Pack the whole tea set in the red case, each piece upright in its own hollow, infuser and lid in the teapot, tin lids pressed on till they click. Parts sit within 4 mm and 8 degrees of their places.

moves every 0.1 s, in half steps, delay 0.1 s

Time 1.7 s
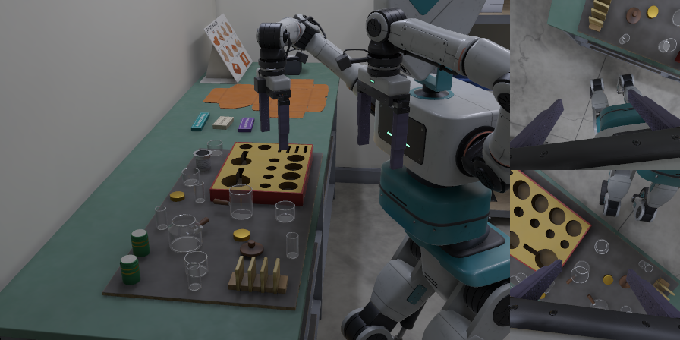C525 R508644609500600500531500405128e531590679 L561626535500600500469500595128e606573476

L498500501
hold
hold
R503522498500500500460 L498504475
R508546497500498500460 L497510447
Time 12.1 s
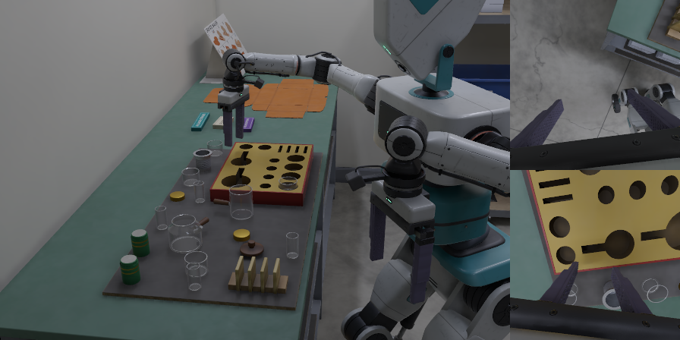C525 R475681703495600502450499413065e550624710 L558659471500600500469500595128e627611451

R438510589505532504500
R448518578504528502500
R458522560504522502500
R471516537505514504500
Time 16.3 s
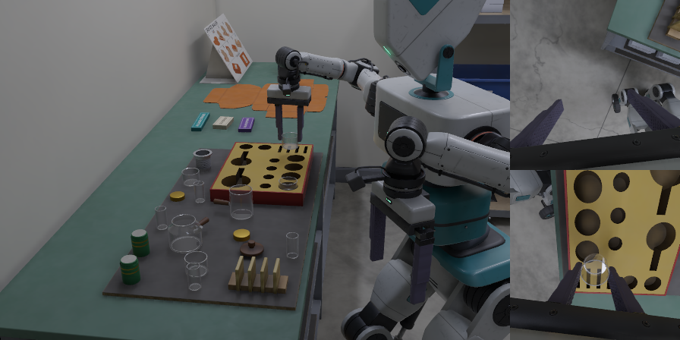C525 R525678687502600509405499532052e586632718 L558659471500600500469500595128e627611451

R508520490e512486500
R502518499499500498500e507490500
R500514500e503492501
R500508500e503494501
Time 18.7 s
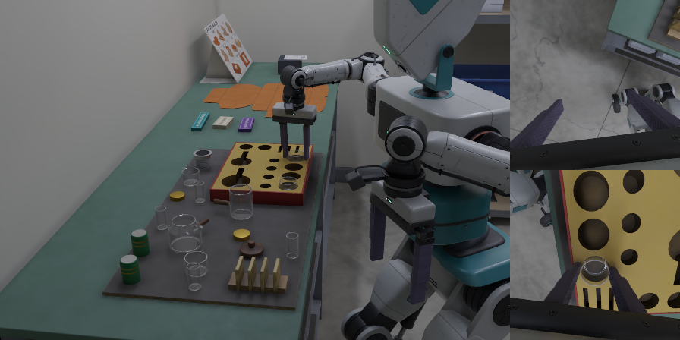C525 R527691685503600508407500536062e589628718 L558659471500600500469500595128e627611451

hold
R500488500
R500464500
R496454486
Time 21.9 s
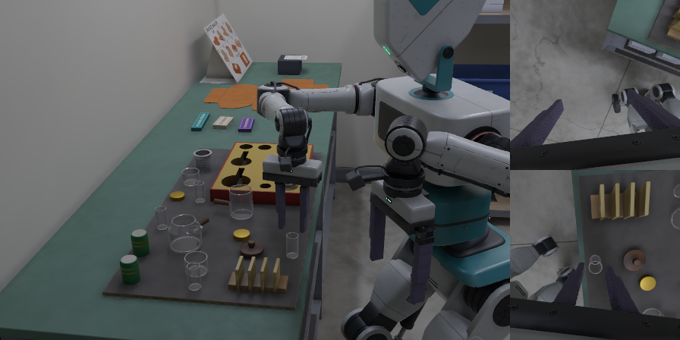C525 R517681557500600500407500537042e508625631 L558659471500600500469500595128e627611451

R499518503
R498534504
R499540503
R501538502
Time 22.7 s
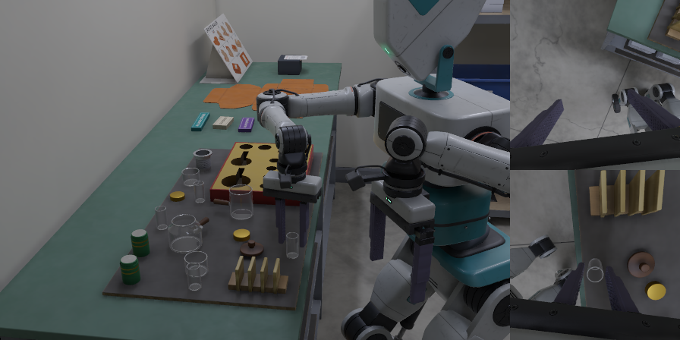C525 R517692558500600500407500537042e508631632 L558659471500600500469500595128e627611451

R500500500500500500483
hold
hold
hold
hold
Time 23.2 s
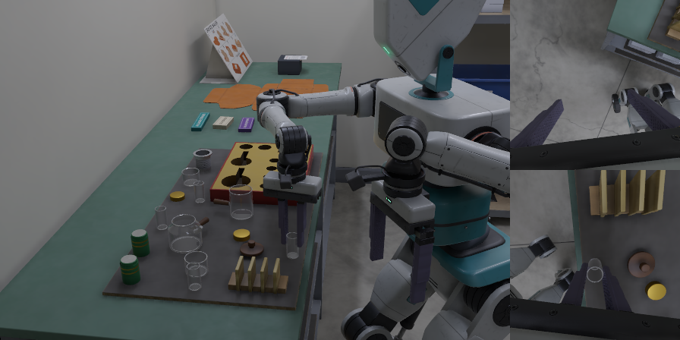C525 R517692558500600500407500537029e508631632 L558659471500600500469500595128e627611451

hold
R500500500500500500496
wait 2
R499480506
R496462517
R495458544
R490462570
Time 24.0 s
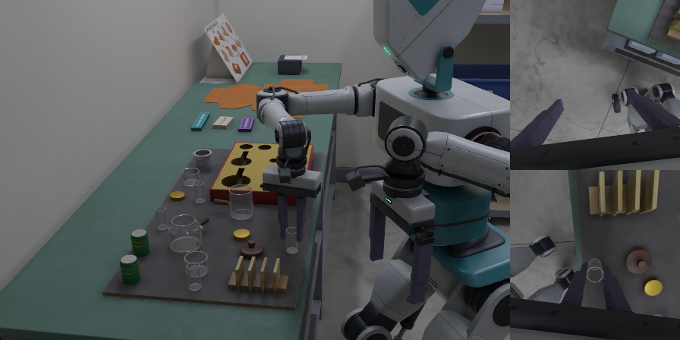C525 R516687561500600500407500537029e508628637 L558659471500600500469500595128e627611451

R487466588
R486468594
R487472596
R488474597
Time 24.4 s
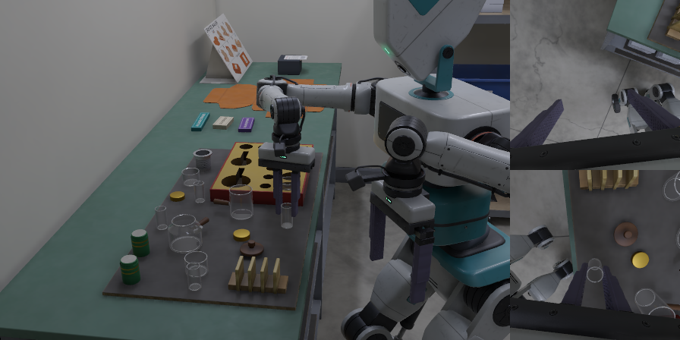C525 R513679583499600499407500537029e509625657 L558659471500600500469500595128e627611451

R487476598
R487478598
R487480598
R487480598
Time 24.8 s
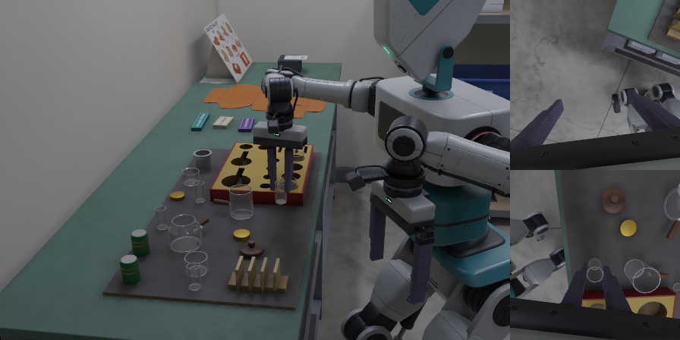C525 R511674602500600499407500537029e517625678 L558659471500600500469500595128e627611451

R487480598e552492578
R487484598
R488492597
R487502598
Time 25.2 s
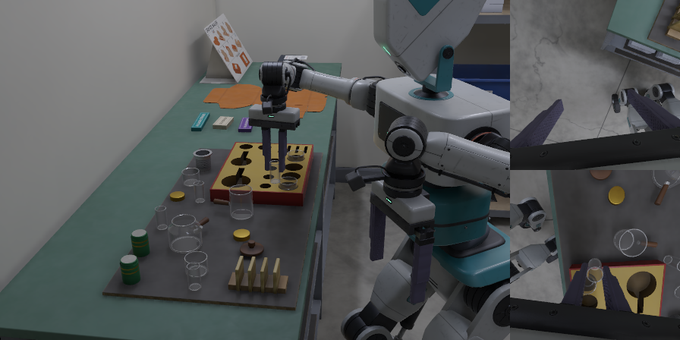C525 R508670624500600499407500537029e531625695 L558659471500600500469500595128e627611451

R487512598
R486520594
R490528577
R491532558
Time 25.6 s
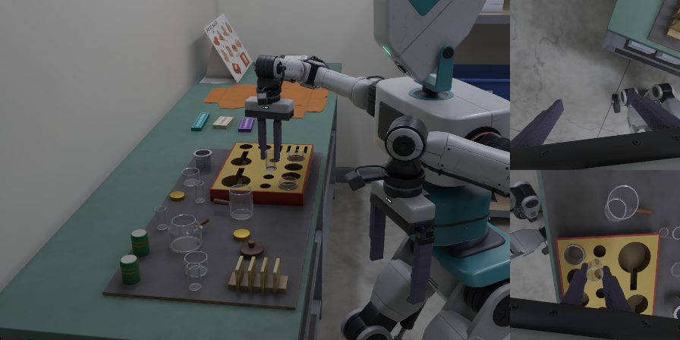C525 R505674647500600499407500537029e546628707 L558659471500600500469500595128e627611451

R496532531
R498526508
R500514500
hold
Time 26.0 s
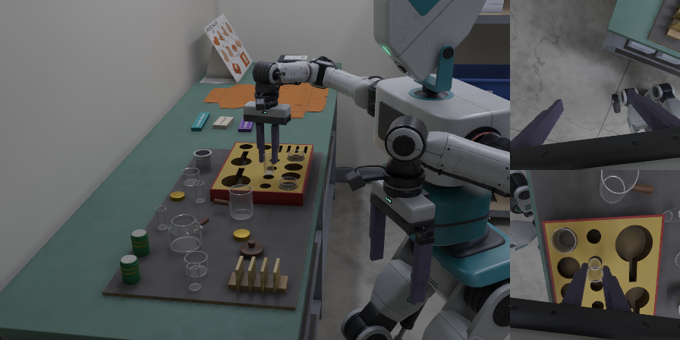C525 R504680651500600500407500537028e549629709 L558659471500600500469500595128e627611451

hold
hold
R499506498
R497512499
R498516501
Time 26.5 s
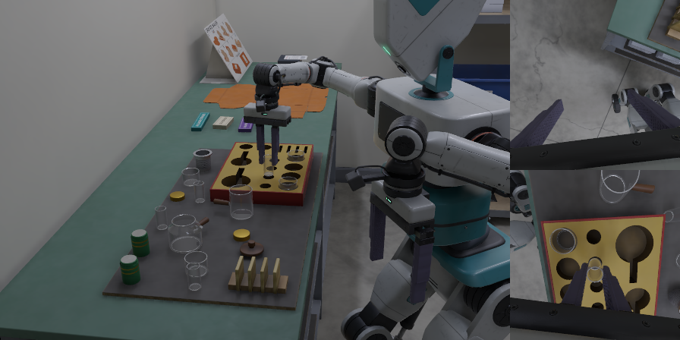C525 R504681651500600500407500537028e549629709 L558659471500600500469500595128e627611451

R500518500
R500526500
R500534500
R500528500
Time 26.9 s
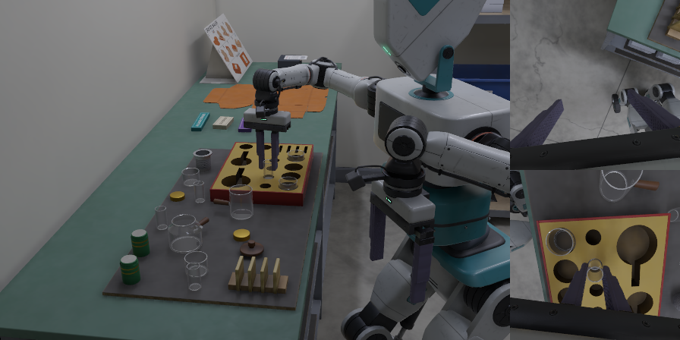C525 R504686651500600500407500537028e550630710 L558659471500600500469500595128e627611451

R500516500
R500508500
R500502500
hold
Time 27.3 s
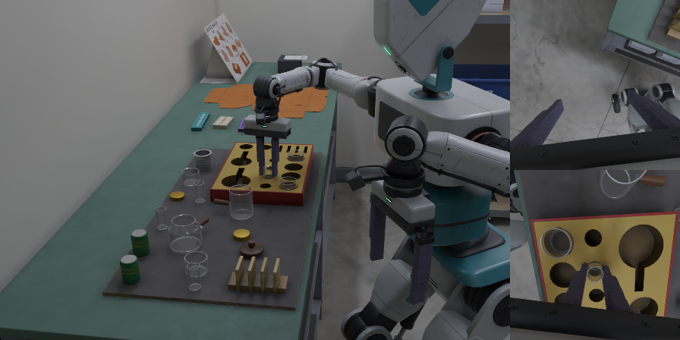C525 R504689651500600500407500537028e551630710 L558659471500600500469500595128e627611451

hold
R500502500500500500510
R500502500500500500508
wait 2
R500486500
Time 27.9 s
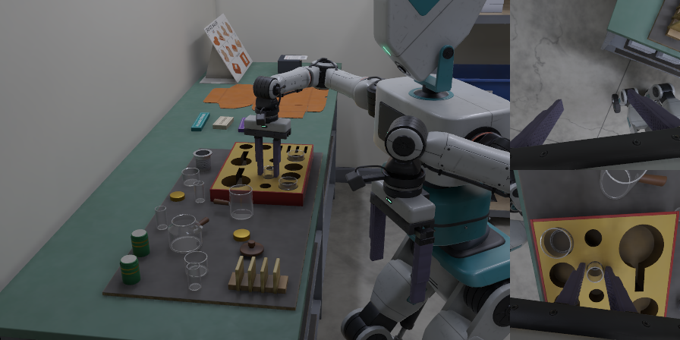C525 R504690651500600500407500537036e551630710 L558659471500600500469500595128e627611451

R500460500
R500446488
R500452467499498498500
R502464440499496498500e448492467
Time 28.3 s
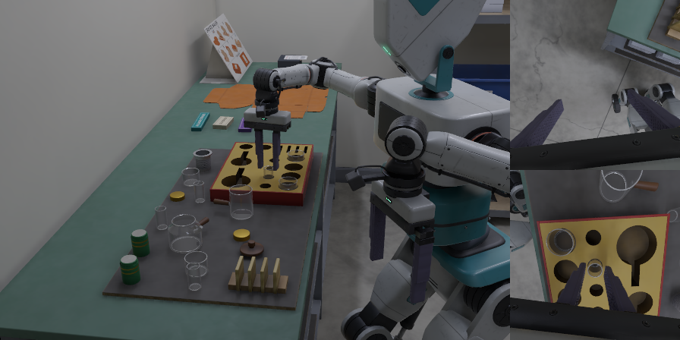C525 R504681649500600500407500536036e547629708 L558659471500600500469500595128e627611451

R501478412500496500500e430486450
R502488395500496500500e418488434
R503492389500494500500
R501496390500494500480
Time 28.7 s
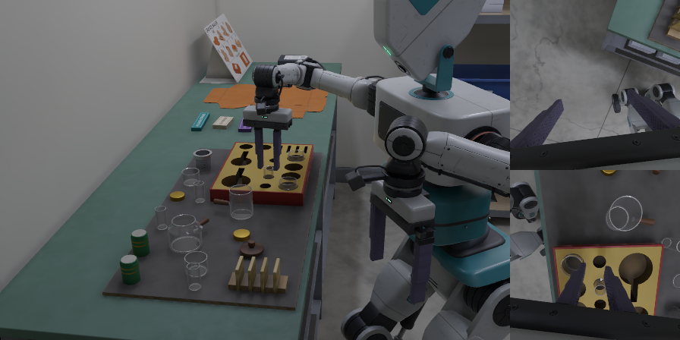C525 R505676629500600500406500533036e529627694 L558659471500600500469500595128e627612451

R501496390500496500500
R503498389498496501500
R501498390498494501500
R501500390497494499500
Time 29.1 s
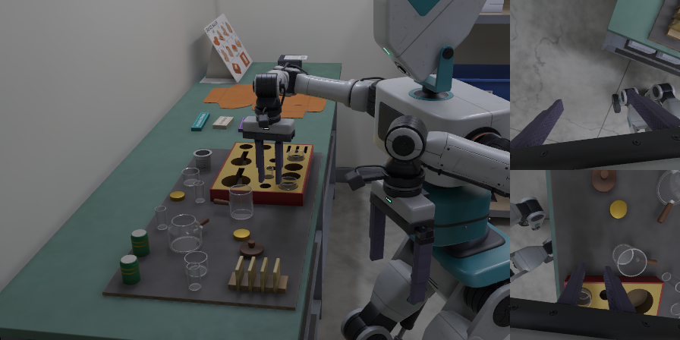C525 R505676604500600501404500530017e515625673 L558659471500600500469500595128e627612451

R501502390497496499500
R501502390498496501500
R501502390498494501500
R501504390498494501500
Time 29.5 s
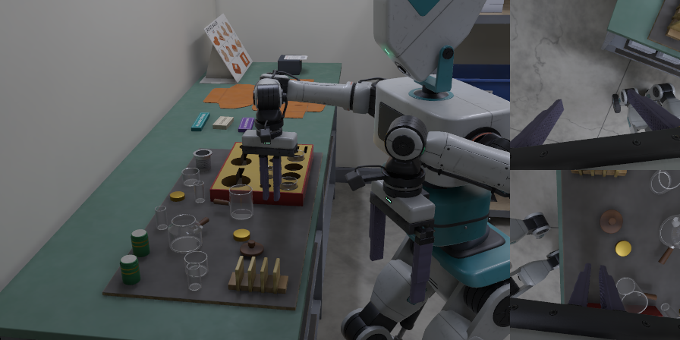C525 R505676576501600501403501525016e508624649 L558659471500600500469500595128e627612451

R501506390498494501500
R501506390498494501500
R501506390
R500508391497496502500
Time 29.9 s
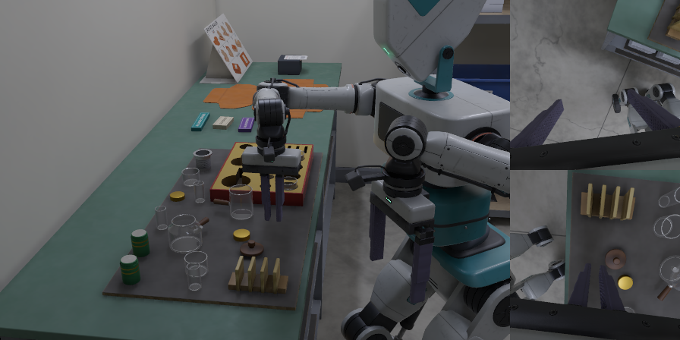C525 R506677555501600501402501522016e509623625 L558659471500600500469500595128e627612451

R500512391497494502500
R498516404498494501500
R500518425
R498514452
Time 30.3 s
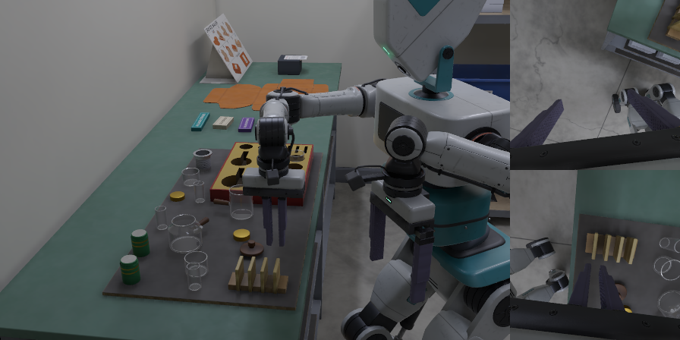C525 R506680532501600501402501518016e517623604 L558659471500600500469500595128e627612451

R497508481
R496502498
hold
hold
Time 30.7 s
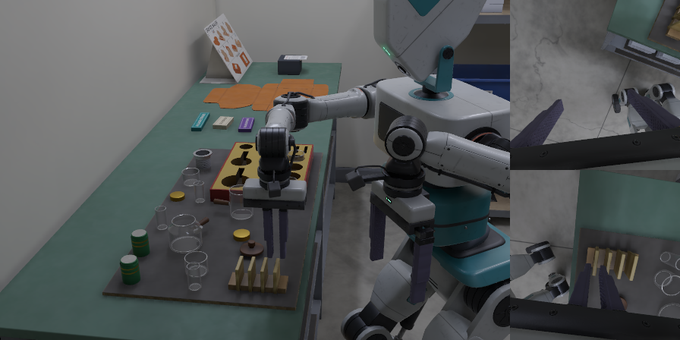C525 R506681528501600500402501518016e518624602 L558659471500600500469500595128e627612451

hold
R498514494500496500500
R499530487500494500500
R501538490
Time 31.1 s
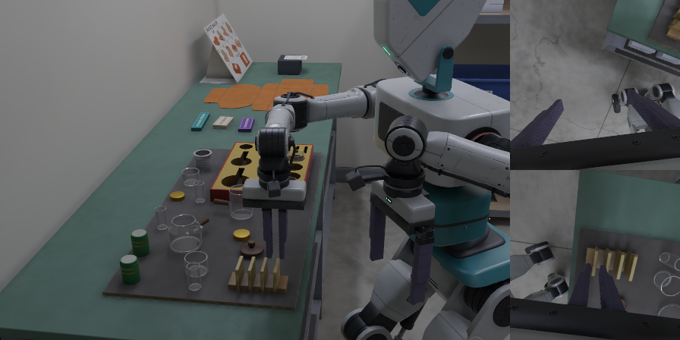C525 R506683527500600500401500516016e519625600 L558659471500600500469500595128e627612451

R502538496
R500530500
R498522501
R500512500
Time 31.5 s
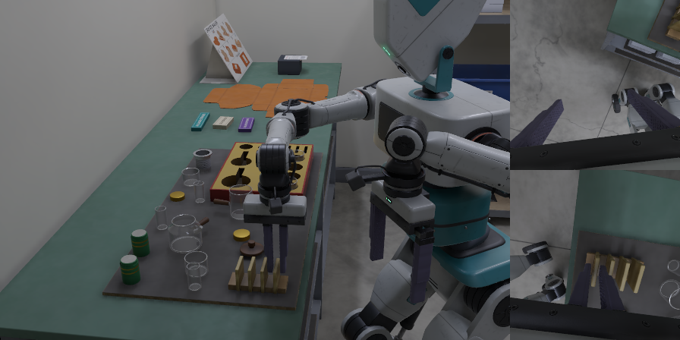C525 R506691526501600500401500516016e519629600 L558659471500600500469500595128e627612451

R500504500
hold
R500498500500500500490
hold
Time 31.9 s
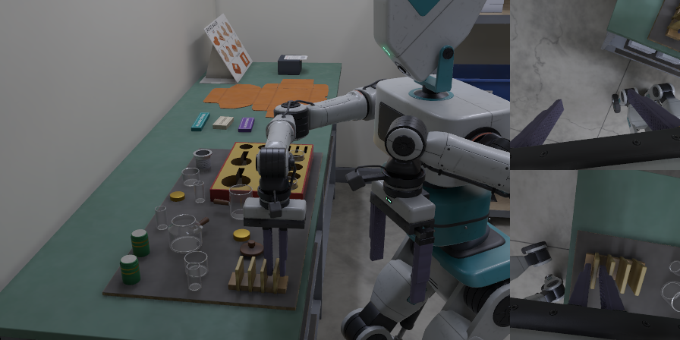C525 R506692526500600500401500516016e519629600 L558659471500600500469500595128e627612451

hold
hold
hold
hold
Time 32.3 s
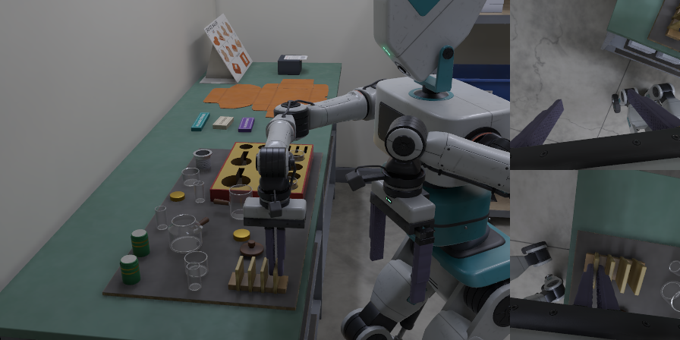C525 R506692526500600500401500516007e519629600 L558659471500600500469500595128e627612451

hold
R500500500500500500497
hold
hold
R500476500
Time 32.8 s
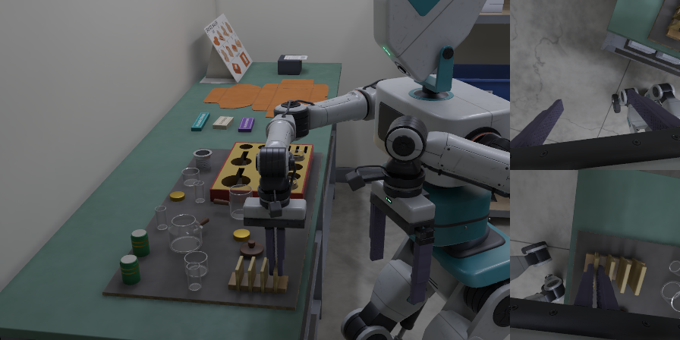C525 R506692526500600500401500516007e519629600 L558659471500600500469500595128e627612451

R501452502
R503448519
R506456543
R510466572500500500500
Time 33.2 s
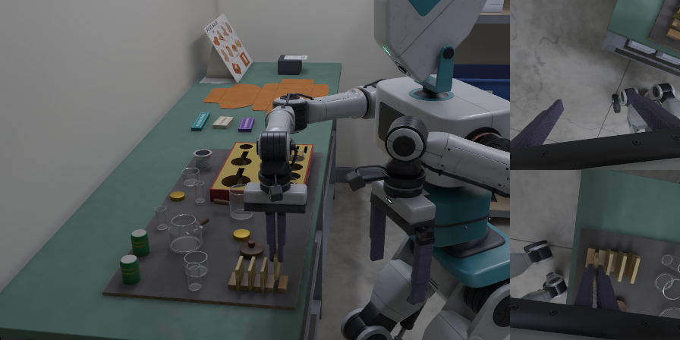C525 R507680533500600500401500516007e516624605 L558659471500600500469500595128e627612451

R515476595
R518482603
R519484604
R517484605
